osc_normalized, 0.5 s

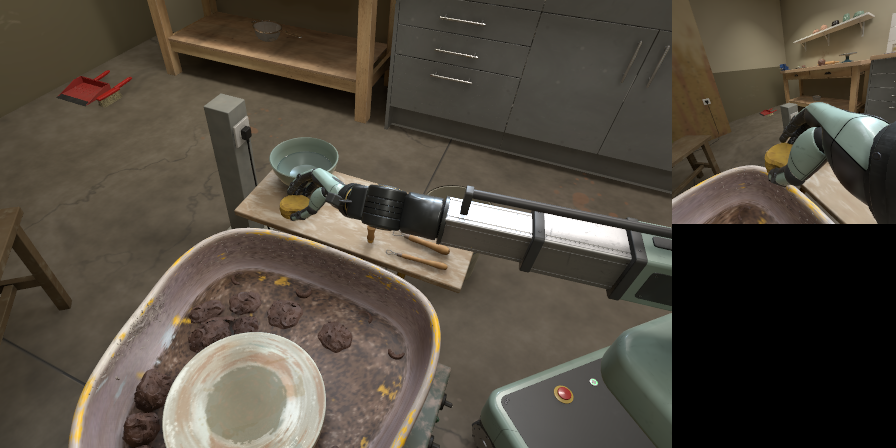R 603 622 171, 34 64 -69, 94 -22 26, 45, tips 16 16 125, 21 76 125, 4 77 126, -13 72 122. Camera -78 778 794, 67 -24 -70, -34 -94 0

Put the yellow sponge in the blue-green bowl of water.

[0.705, -0.243, 0.006, 0.003, 0.042, -0.239, 0.37, 0.000, 0.000, 0.000, 0.000, 0.000, 0.000, 0.000, 0.000, 0.000, 0.000, 0.000, 0.000]
